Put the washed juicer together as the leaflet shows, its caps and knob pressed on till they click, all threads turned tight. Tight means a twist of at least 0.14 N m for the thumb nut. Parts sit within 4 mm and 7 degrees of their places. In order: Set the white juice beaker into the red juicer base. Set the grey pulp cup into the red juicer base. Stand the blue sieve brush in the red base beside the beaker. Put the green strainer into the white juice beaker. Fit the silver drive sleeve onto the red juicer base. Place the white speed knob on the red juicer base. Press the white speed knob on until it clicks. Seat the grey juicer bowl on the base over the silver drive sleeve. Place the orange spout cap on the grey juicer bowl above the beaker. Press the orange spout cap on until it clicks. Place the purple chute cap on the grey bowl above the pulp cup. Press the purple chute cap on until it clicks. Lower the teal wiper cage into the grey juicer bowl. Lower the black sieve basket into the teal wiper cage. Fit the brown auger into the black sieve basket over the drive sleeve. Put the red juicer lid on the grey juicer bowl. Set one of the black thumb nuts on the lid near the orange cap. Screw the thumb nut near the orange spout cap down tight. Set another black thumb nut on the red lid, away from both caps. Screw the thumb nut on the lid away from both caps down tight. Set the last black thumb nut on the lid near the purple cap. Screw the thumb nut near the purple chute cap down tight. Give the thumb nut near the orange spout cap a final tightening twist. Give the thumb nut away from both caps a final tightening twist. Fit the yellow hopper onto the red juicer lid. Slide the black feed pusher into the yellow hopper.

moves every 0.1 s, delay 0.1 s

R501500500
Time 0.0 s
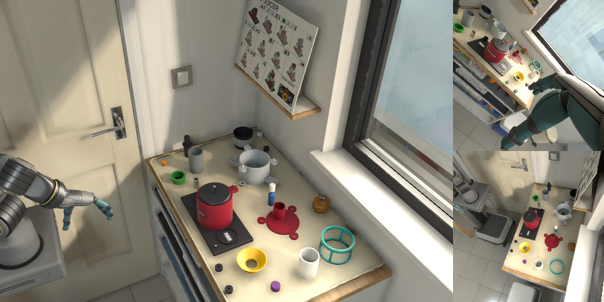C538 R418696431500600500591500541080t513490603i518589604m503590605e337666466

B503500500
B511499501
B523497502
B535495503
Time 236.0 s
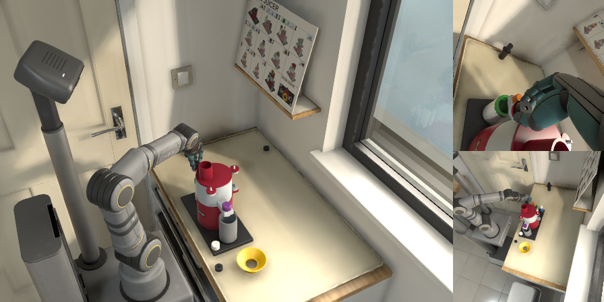C538 R474736533500600500526500597017t514524604i519554605m504554604e434678439

hold
R501499500500512500500
R501499500500521500500
R501499500500520500500
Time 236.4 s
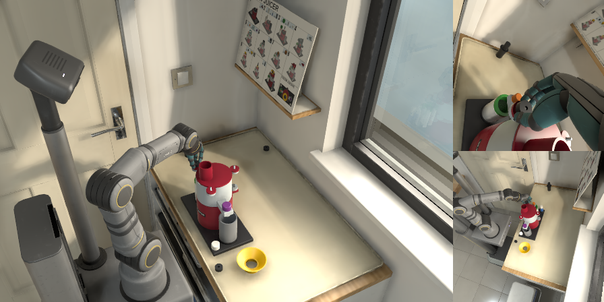C538 R474736533500600500533500594017t514524604i519554605m504554604e433678439

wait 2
Rt502522491i498487495m500490496
hold
Rt500516494i499490497m500492497
R502497499t501506498i500497499m501497499
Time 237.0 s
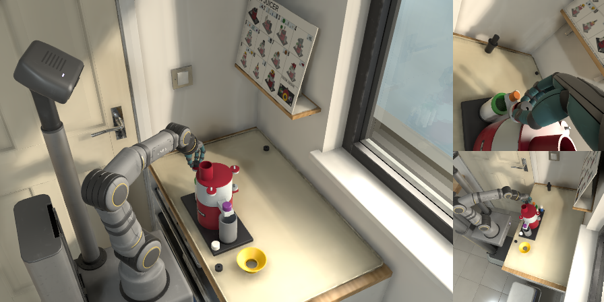C538 R474736533500600500545500589015t518526604i518553604m503555604e431678439

R502494499t501500500i501500500m501501500
R501491499t501499500i500501500m501502500
R501490499t501499500i500502500m500502500
R501490499t500498500i500502500m500502500
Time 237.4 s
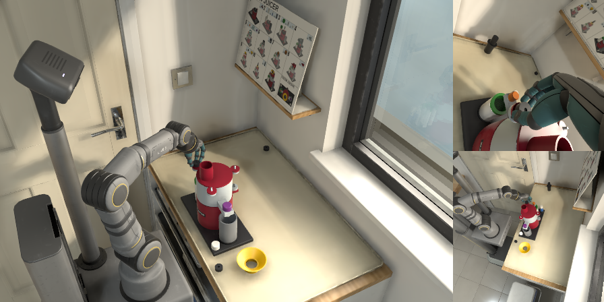C538 R474734533500600500545500589019t519524604i519554605m504557605e431679439

R501492499t499494500i500506500m500505500
R501494500t497492500i500507500m500506500
R501496500t496493500i499507500
R501497500t495496500
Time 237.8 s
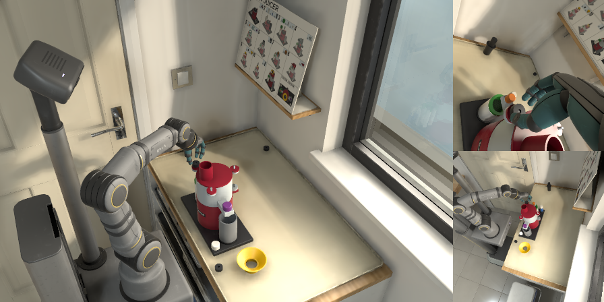C538 R474732533500600500545500589030t517518604i519560605m504562605e430679438

hold
hold
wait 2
R502502499t499501500
R503504499t500508499i500496500m500498500
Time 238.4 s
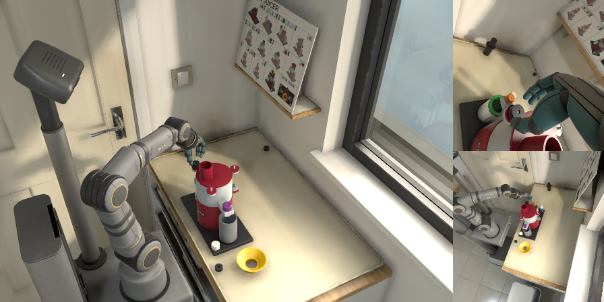C538 R474731533500600500545500589035t513515604i518563605m504563605e430679438

R503508499t500502500i500499500m500499500
R502511500t500506499i500497500m500498500
R501511500t501514497i500491498m500495499
R501510500t500501500i500499500m500500501
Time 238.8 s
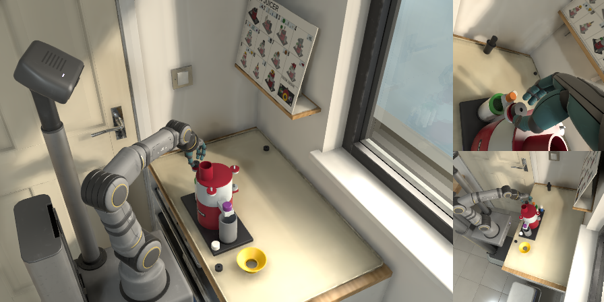C538 R475734533500600500545500589028t513520604i518561605m504562605e430679439

Rt500495501i500502501m500500501
Rt499493502
Rt500494501
Rt500498500
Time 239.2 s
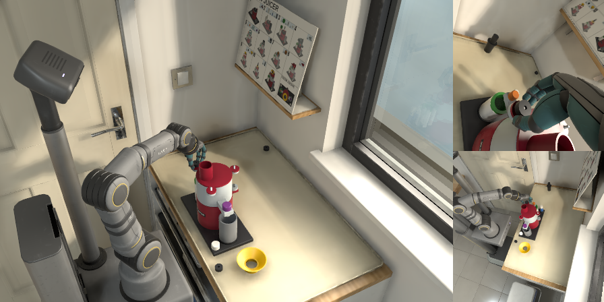C538 R475736533500600500545500589031t513517605i518561606m504561606e431678439

hold
Rt500505500i500496500m500497500
Rt500510500i500491500m500491500
R502500500t500512500i500488500m500488500
Rt500504499i500496499m500498499
Rt501512496i499492497m500498498
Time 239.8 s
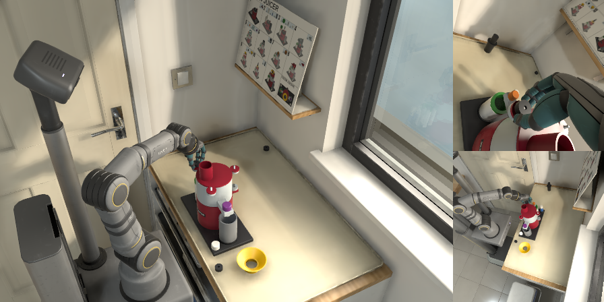C538 R475736533500600500545500589020t513522605i518556606m504555606e431678439

R501500500t502523491i499486494m500496496
Rt503526490i499484494m500494497
Rt503526490i499482493m500492497
R501499500500502500500
R501499500500512500500
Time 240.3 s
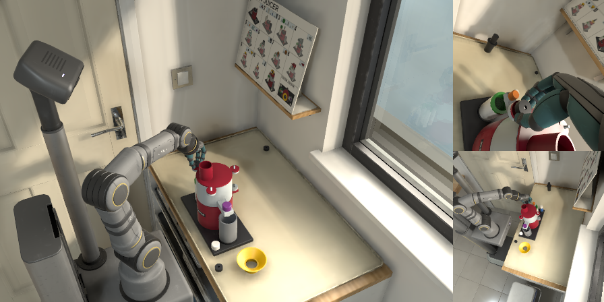C538 R475736533500600500545500589018t512524604i517555605m503554604e431678439

R502499500500521500500
R502499500500519500500
R502499500501511500500
hold
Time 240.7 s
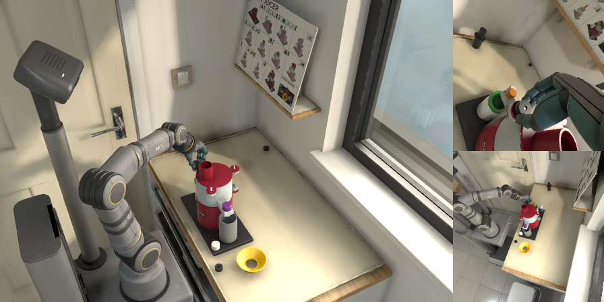C538 R475736533500600500561500579018t509524604i517554605m503554605e428679440

Rt508526490
hold
R502500500500502500500
R502500500499512500500
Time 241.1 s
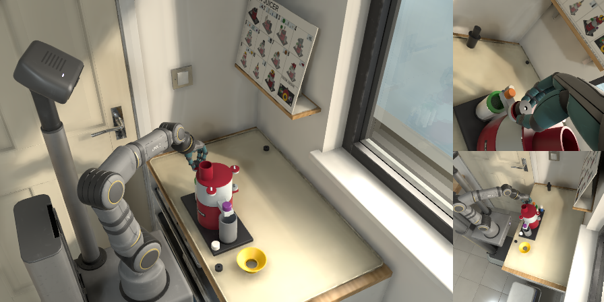C538 R475736533500600500563500577018t509524604i517554605m503554605e428679441

R502499500500521500500t509527490
R502499499500519500500
R502499499500511500500t512526489
hold
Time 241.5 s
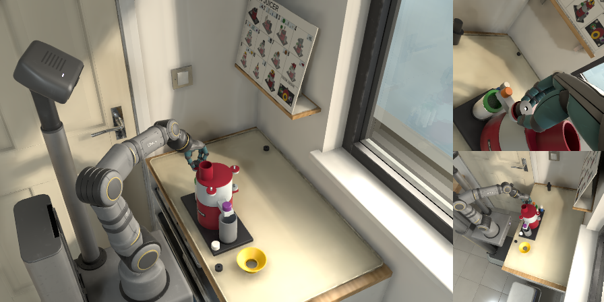C538 R475736534500600500577500564017t507524604i518553605m503554605e426679443

hold
hold
R503500499500512500500
R503500499500522500500
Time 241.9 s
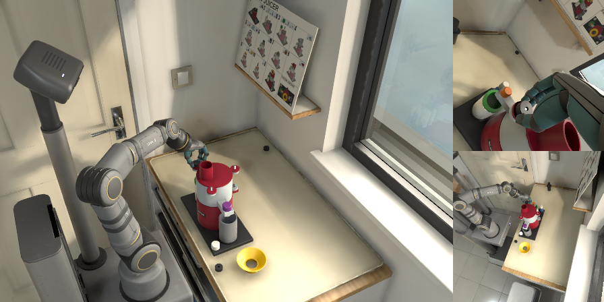C538 R475736534500600500578500562017t510524604i517553605m503554605e426679443

R502500499500521500500
Rt511527489i499485494
hold
hold
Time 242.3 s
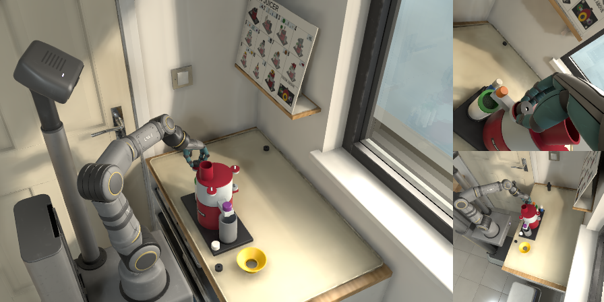C538 R475736534501600500589499545017t509524604i518553605m503555605e426679446

hold
R503500498500512501500
R503500498500522501500
R503500498500521500500t513527489i499485495
hold
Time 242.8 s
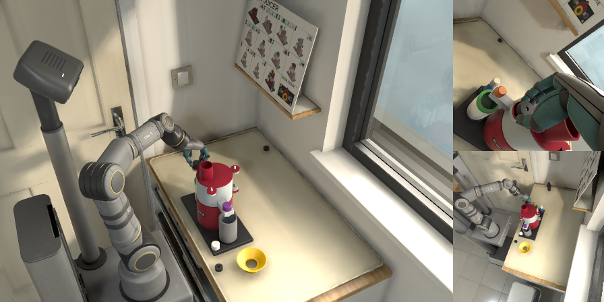C538 R475736534500600500594500535017t509524604i518553604m503555605e427678448

hold
hold
hold
Rt495519492i500488495m501491497
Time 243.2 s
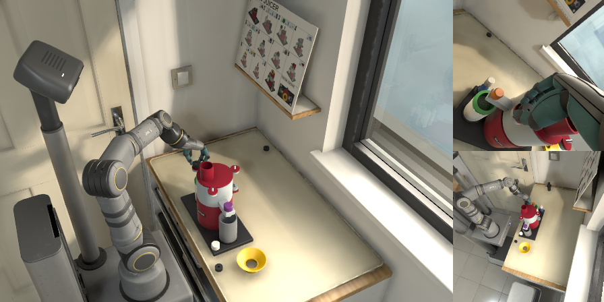C538 R475736534501600501597499525006t521531602i517547604m503553604e429678449

Rt493506499i500492497m500494499
Rt495505498
R500497498t494499501i500497499m500499500
R500495498t491485504i501509501m500508500
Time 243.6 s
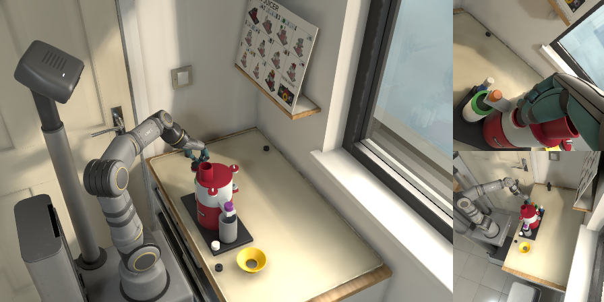C538 R475736534501600500597499525000t522541599i517545603m503549604e429678449

R500492498500500501500t490475505i501517502m500514501
R500491498t490473505i501517502m500514501
R500491497t489473504m500509501
R500492497t490477501m500503500
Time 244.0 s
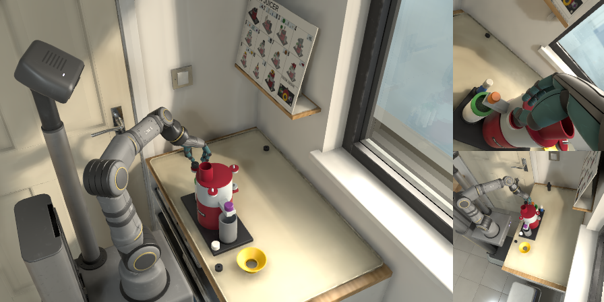C538 R475733534500600500597500524026t517523604i518561605m503562605e429678449

R500494500t497493500
R501496500t501502500
R501498500
Rt502505500
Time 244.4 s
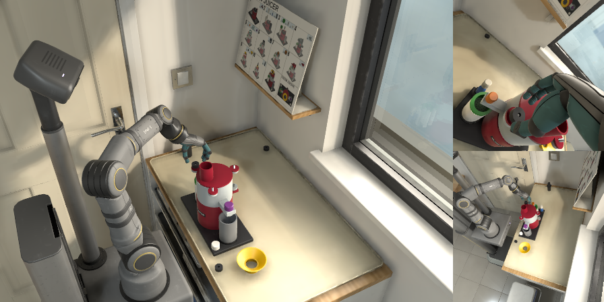C538 R475731533500600500597500525040t511511604i518564606m503564605e428678449

hold
hold
R517490497t500499500i500501500m500502500
R534482494500499499500
R552479492
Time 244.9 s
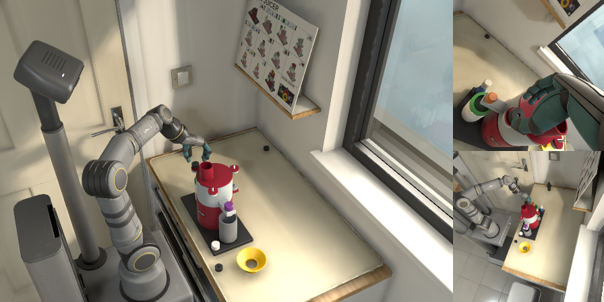C538 R476731533500600500597500525036t512515604i518564606m503564605e429678449

R560483492500499498500
R566491494
R567499496501500498500
R568508499501500498500
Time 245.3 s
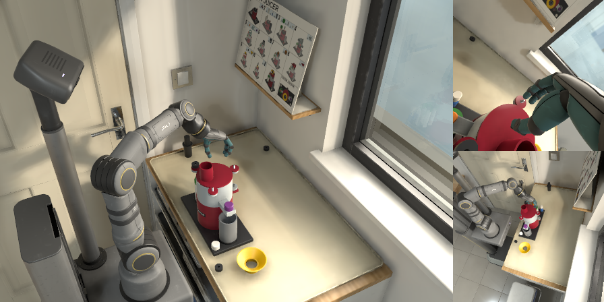C538 R496724531501600500597499526039t512514604i518565606m503565605e435677452

R567514500501499498500
R565520502501499498500
R561524504501499497500
R553526505
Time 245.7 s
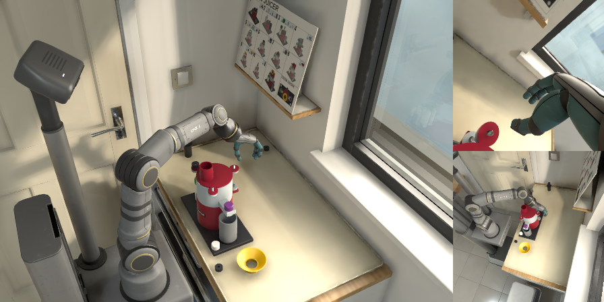C538 R520728531503600501596497527039t512514604i518565606m503565605e449678457

R542526506
R526518504
hold
hold
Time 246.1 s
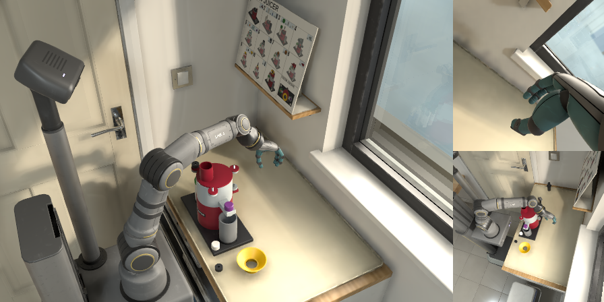C538 R536737533505600501596495527039t512514604i518565606m503566605e461682462

hold
hold
hold
B500503500
B500510500
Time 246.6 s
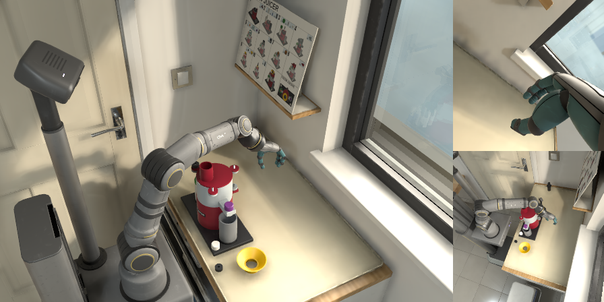C538 R537738533505600502596494527039t512514604i518565606m503566605e461682462

R500500501 B500520500
B500531500
B500541500
B500550499
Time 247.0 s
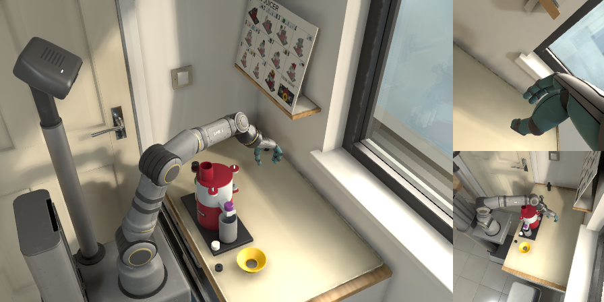C538 R533738540505600502596494527039t512514604i518565606m503566605e458682469

B500557499
B499563499
B499567500
B500570500
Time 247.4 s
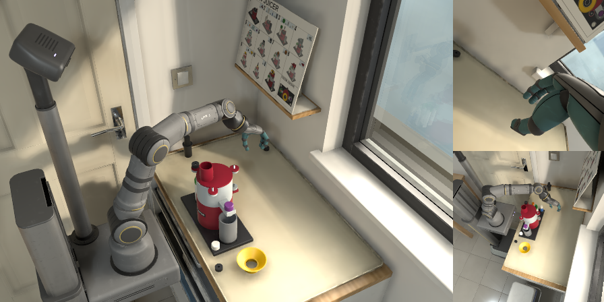C538 R523738560505600502596495527039t512514604i518565606m503566605e447682489

B500570500
B500568499
B500565499
B500560499
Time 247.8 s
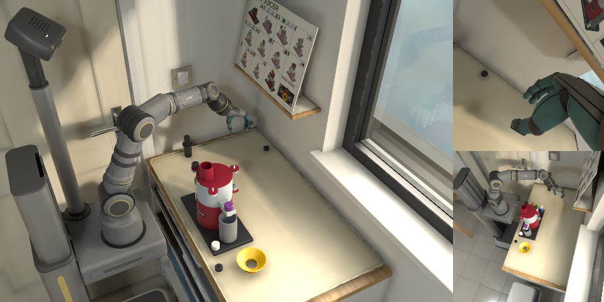C538 R509738587505600501596494527039t512514604i518565606m503566605e434682515

B500553500
B500545500
B500536500
B499526499
